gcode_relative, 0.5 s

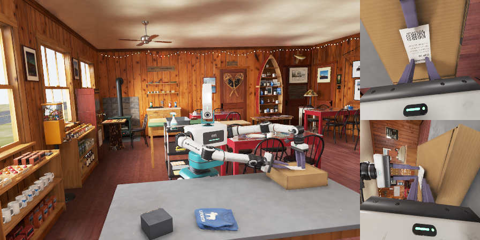R 581 284 113, 34 91 -26, -9 -24 -97, 12. L 623 393 102, 5 10 -99, -93 37 -1, 36. Base. Camera 1606 -1118 672, -86 48 -13, 49 87 -4

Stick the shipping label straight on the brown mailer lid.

T1 G91 G1 X-15.7 Y-42.6 Z13.6
T2 G91 G1 X0.0 Y0.0 Z-1.1 A0.0 B0.0 C0.0 S36.0
